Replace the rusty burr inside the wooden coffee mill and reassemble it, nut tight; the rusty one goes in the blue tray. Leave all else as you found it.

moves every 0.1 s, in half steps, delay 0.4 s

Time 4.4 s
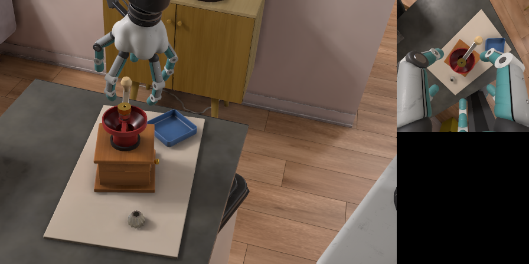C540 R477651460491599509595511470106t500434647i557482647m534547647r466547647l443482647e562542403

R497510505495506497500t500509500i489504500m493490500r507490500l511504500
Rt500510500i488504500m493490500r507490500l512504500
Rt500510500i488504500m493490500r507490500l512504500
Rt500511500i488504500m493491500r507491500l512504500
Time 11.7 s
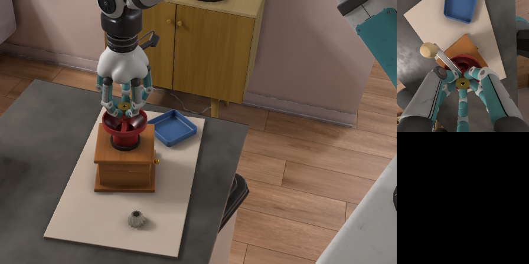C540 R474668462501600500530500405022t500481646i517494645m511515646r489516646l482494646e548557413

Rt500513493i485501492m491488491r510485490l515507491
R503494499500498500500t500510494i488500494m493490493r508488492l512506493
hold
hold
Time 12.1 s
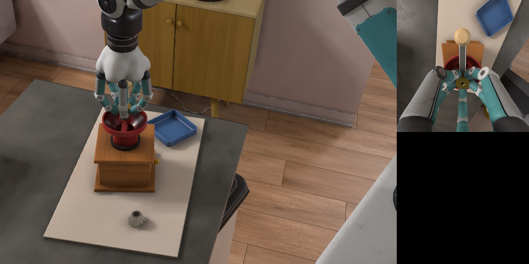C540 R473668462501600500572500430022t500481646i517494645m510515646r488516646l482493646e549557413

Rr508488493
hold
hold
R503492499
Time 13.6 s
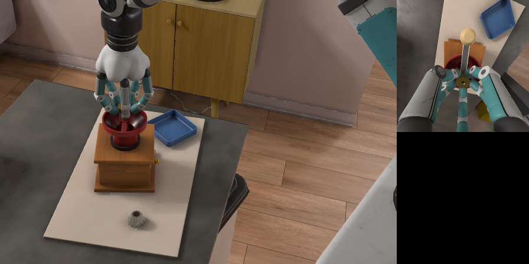C540 R473667462500600500571500430027t500479646i520493646m513517646r488518646l480493646e549556412

R503500499500596500500
R503498499500604500500t500499501i502500501m501501501
R503498499500606500500m501502501r499501500l499500500
R504498500500608500500t500499500i502500501
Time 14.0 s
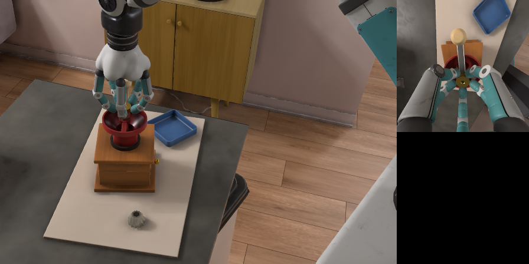C540 R474667462500600500546500411029t500477646i521492645m513518645r486519646l479493646e549556412

R504498500500608500500t500499500l498500500
R503498502500606500500
R502498501500606500500
R503498499500606500500
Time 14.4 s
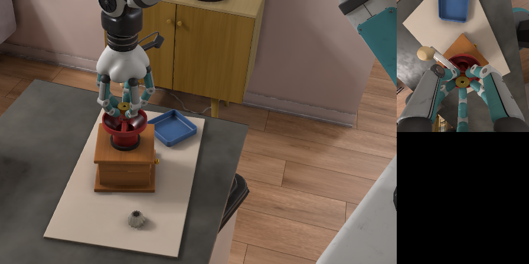C540 R473667462500600500470500405032t500476646i522492646m514519646r486519646l478492646e549556412

R503498499500606500500i501500500
R504496500500608500500
R504496500500608500500
R504498500500606500500
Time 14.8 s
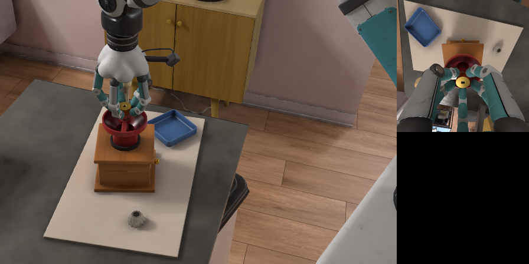C540 R473667462500600500411500454033t500476646i523492646m515520646r486520646l476492646e549556412

R503498499500606500500
R502498501500608500500
R502498501500608500500
R504498500500606500500
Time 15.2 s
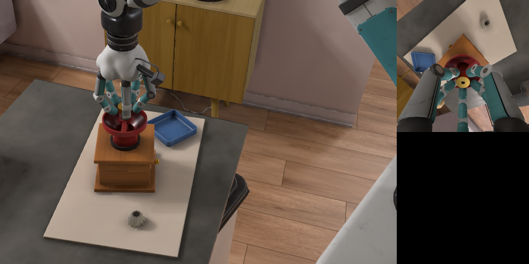C540 R474667462500600500405500530033t500476646i523492646m515520646r486520646l476492646e549556412

R504498500500606500500
R504498500502606501500
R504498500502606501500
R503498499499608502500
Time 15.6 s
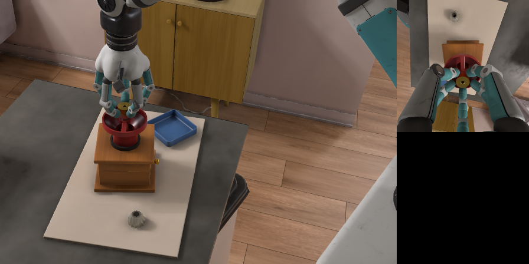C540 R473667462501600500454500589033t500476646i524492646m515520646r486520646l476492646e549557412

R503498499499608502500
R504498500500606500500
R504498500500606500500
R502498501500606500500
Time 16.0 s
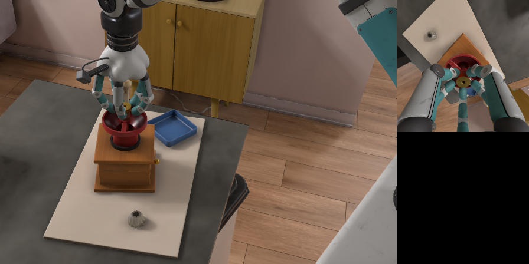C540 R473667462500600500540500592033t500476646i524492646m515520646r486520646l476492646e549556412

R502498501500608500500
R503498499500608500500
R504498500500604500500
R504498500500586500500
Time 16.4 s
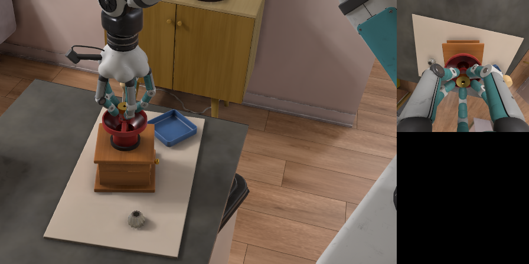C540 R474667462500600500589500546033t500476646i524492646m515520646r486520646l476492646e549556413

R504498500500566500500
R503498499500536500500
hold
hold
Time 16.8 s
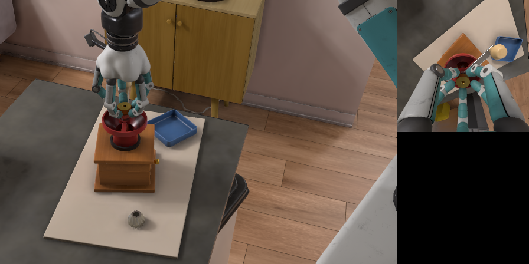C540 R474667462500600499597500475033t500476646i524492646m515520646r486520646l476492646e549556413

R504498500500500500500
hold
Rt500501500i499500500m499499500r501499500
R502498501502498501500t500504500i496501500m497497500r503497500l504501500
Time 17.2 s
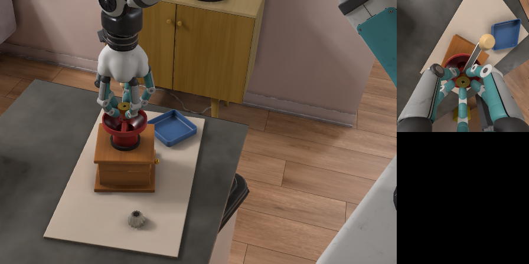C540 R473667462500600499592500460033t500476646i524492646m515520646r486520646l476492646e549556413

hold
R503496499500498500500t500504500i496502500m497496500r503497500
Rt500504500i496502500m497496500r502496500l504501500
Rt500499500i496502500m500499500r502496500l504501500
R504498500500496500500t500499500i500500499r499500500
R504498500500478500500t500506497i492502496m495493496r505494496l506502497
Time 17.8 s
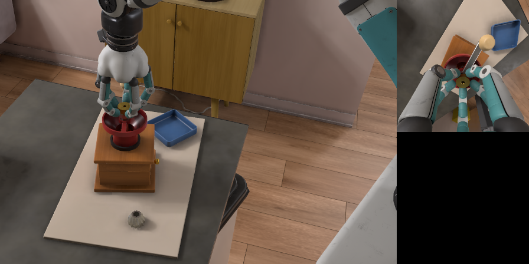C540 R473667462500600500592500461027t500479646i521493646m512518647r488517646l479493646e549556412

R503500499500454500500t500512494i485505491m490486491r509488491l513505492
R503498499500426500500t500513494i484505491r510487491l514505491
R504498500500404500500t500511495r509488492l513505492
R504496500500394500500t500511495i484504492m490486491l514505492
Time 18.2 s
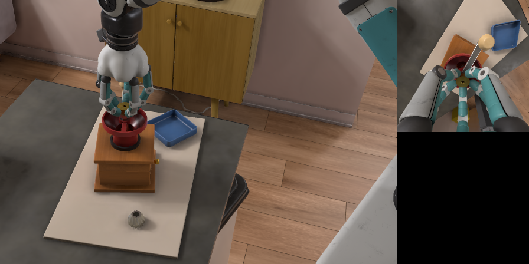C540 R474667462500600500593500464026t500478647i520494647m512517647r488516647l481493647e549556412

R504496500499394502500t500513493i483505490m489484489r511486490l515505491
R503496499499394502500t500514492i481506489m488483488r512485489l517506489
R503496499500394500500t500515492i480506488m487482487r513484488l518506489
R503496499500392500500
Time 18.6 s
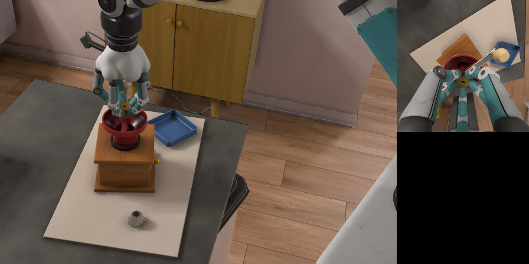C540 R474667462501600500598499521022t500480646i518494646m511516646r489515646l482494646e549556412

R504496500500392500500
R504496500500392500500
R503496499500394500500
R503496499500394500500
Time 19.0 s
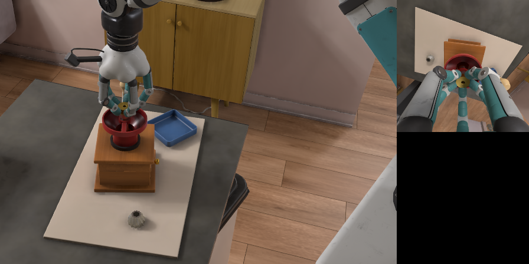C540 R473667462500600500546500589022t500481646i518495646m511516646r488515646l482494645e549556412

R504496500500392500500
R504496500498392499500
R504496500498394499500
R503496499500394500500
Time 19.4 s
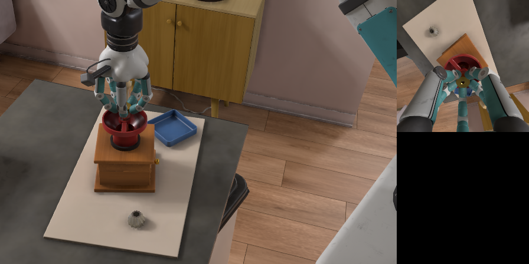C540 R473667462500600500470500595022t500481646i518495646m511516646r488515646l482494645e549556412

R503496499500392500500
R503496499500392500500
R504496500500394500500
R504496500500394500500
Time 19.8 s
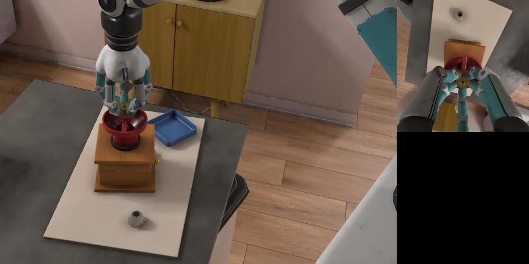C540 R474667462500600500416500555022t500481646i518495646m511516646r488515646l482494645e549556412

R503496499500392500500
R503496499500392500500i480504488m486482487r514484488
R504496500500394500500
R504496500500394500500
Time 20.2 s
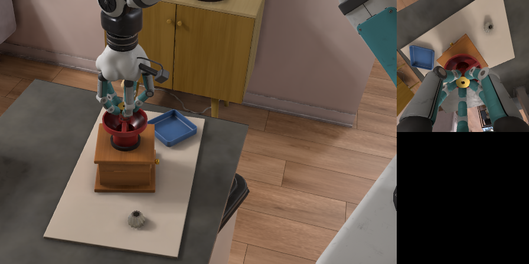C540 R474667462500600500402500479022t500481646i518495646m511516646r488515646l482494645e549556412

R504496500500392500500
R503496499499392502500
R502496501499394502500
R503496502500394500500
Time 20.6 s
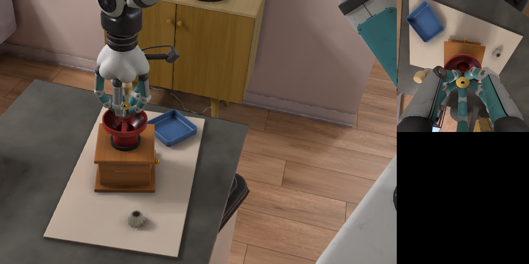C540 R474667462500600500454500411022t500481646i518494646m511515646r488515646l482494646e549556412

R503496499500396500500
R503496499500412500500
R503496499500434500500
R503496499500464500500
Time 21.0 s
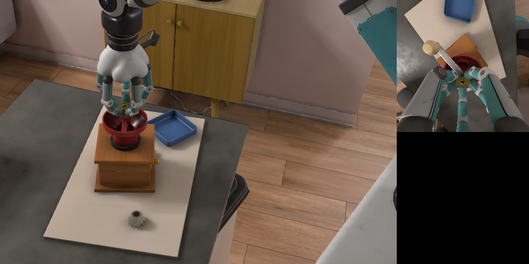C540 R474667462500600500521500402022t500481646i518494646m511515646r489515646l482494646e549556412

Rt500513493i483505490m488485489r511487491l515505492
R503498499499498502500t500511495i486504493m490488492r509489493l512504494
hold
Rt500512494i485505492m489487491r510488492l513504493
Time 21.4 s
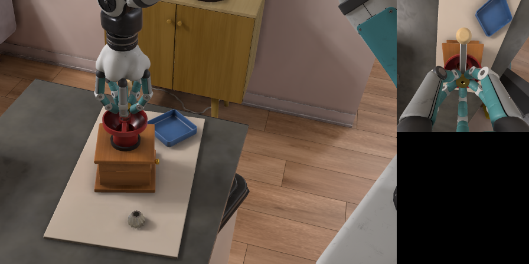C540 R474667462501600500571500429022t500481646i518494646m511515646r489515646l482494646e549556412

Rt500509495i489504494m492490493r508491494l510503495
R502498501500502500500t500503498i496501498m497496498r503497498l504501498
Rt500499500i500499500m501500500r499500500l499500500
R504498500i501499500
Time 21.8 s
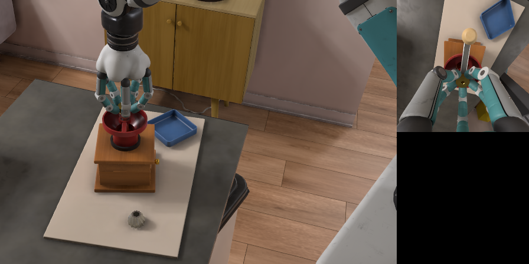C540 R474667462500600500572500431022t500481646i518494646m511516646r489515646l482494646e549556412

R504498500t500499500m500500499r499500500
Rt500499500i501500500m500501500r500501500l499500500
R504498500500504500500t500497500i503499500m501503500r499503500l497499500
R504498500500524500500i503499499r498503499
R503498499500548500500
R502498501500574500500i501500500m501501500r499501500
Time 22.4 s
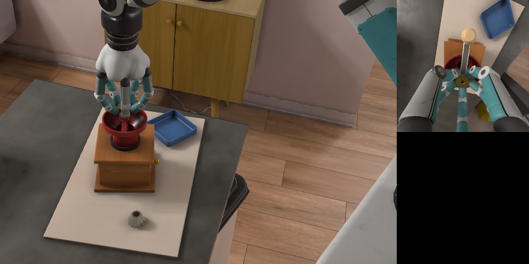C540 R473667462500600500572500430026t500478647i520493647m512517647r487517647l480494646e549556412

R503498499500594500500i501500501m501501500
R504498500500604500500r500501501
R504498500500608500500
R503498502500608500500m501500500
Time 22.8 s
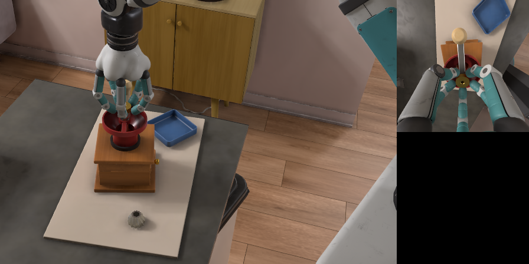C540 R473667462500600500546500411032t500476647i523493646m513520647r486519646l477493646e549556412

R503498499500606500500
R503498499500606500500
R503498499500606500500
R503498502500608500500
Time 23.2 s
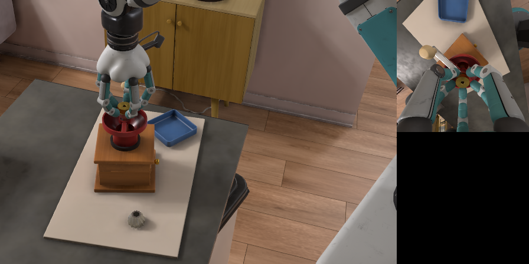C540 R474667462500600500461500408033t500476647i523492647m514520647r486520647l477493646e549556413

R503498502500608500500
R503498499500606500500
R503496499500606500500
R503496499500606500500
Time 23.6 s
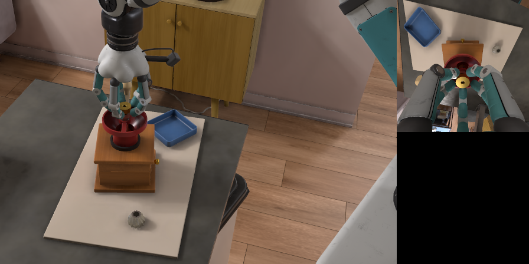C540 R474667462500600500407500463033t500476647i523492647m515520647r486520647l477493646e549556412

R503498502500608500500
R504498500500608500500
R504498500500606500500
R503498499500606500500
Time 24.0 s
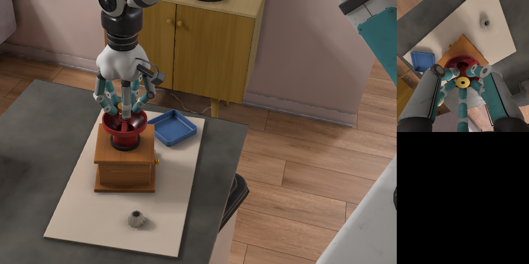C540 R473667462500600500408500539033t500476647i523492647m515520647r486520647l477493646e549556412

R503498499500606500500
R503498499500608500500
R504498500500608500500
R504498500500606500500
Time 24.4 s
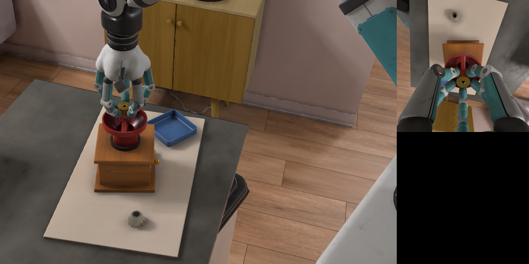C540 R473667462500600500463500593033t500476647i523492647m515520647r486520647l477493646e549556412

R504498500500606500500
R502498501502606501500
R502498501502608501500
R503498499500608500500
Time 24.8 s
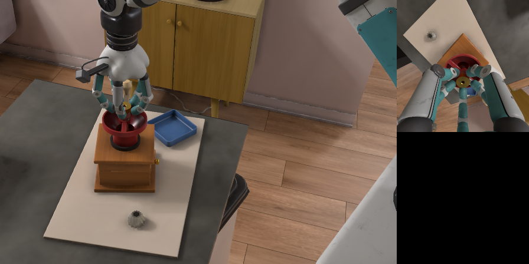C540 R474667462501600500530500595033t500476647i523492647m515520647r486520647l477493646e549556412

R504498500500606500500
R504498500500606500500
R504498500500604500500
R503498499500588500500
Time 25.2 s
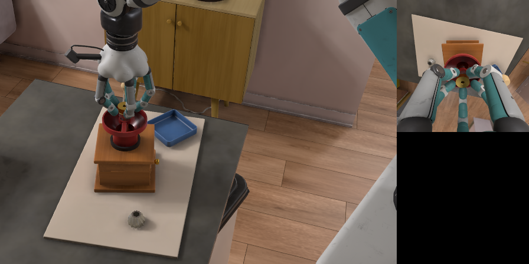C540 R473667462500600500589500546033t500476647i523492647m515520647r486520647l477493646e549556412

R503498499502566501500
R503498499502536501500
R504498500500512500500
hold
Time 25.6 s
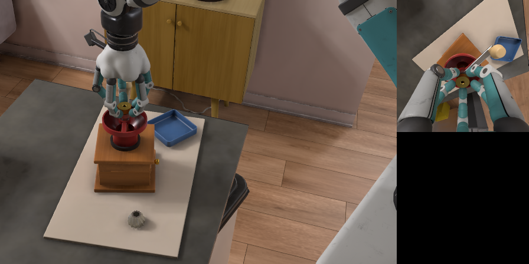C540 R473667462500600500595499470033t500476647i523492647m515520647r486520647l477493646e549556413

hold
hold
hold
hold
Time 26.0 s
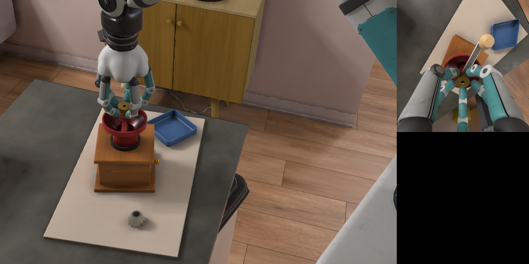C540 R474667462500600500592500460033t500476647i523492647m515520647r486520647l477493646e549556412

R503500499
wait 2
R503498502
hold
Rt500504500i496501500m498497500r502497500l503501500
R503498499500498500500t500505500i495502500m497496500r503496500l504501500
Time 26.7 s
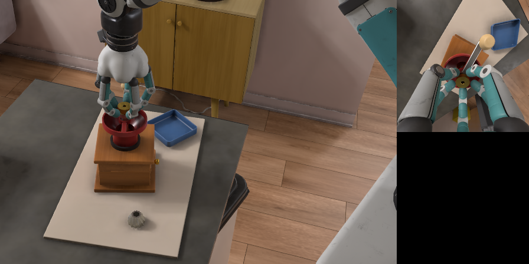C540 R474667462500600500592500460033t500476647i523492647m515520647r486520647l477493646e549556412

Rt500505500i495502500m497496500r503495500l505501500
Rt500505500i495502500m497495500r503495500l505501500
Rt500503498i496501498m498497498r502497498l503501498
Rt500508495i488504493m493490493r507490493l511503494
R504500500500486500500t500513492i481506488m489485488r511485488l518506489
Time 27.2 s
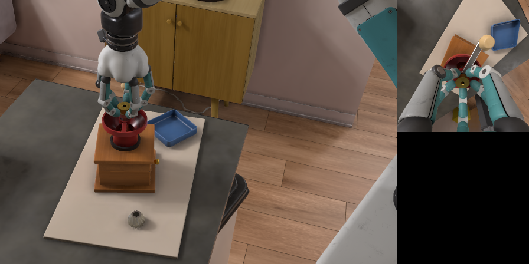C540 R473667462501600500592499461026t500479647i520494647m513517647r488517647l479494647e549557412

R504496500499464502500t500515491i480506487m488484488r512484488l519506488
R504494500499438502500m489484489l519507488
R504494500500414500500i481507488r512484489
R504494500500400500500
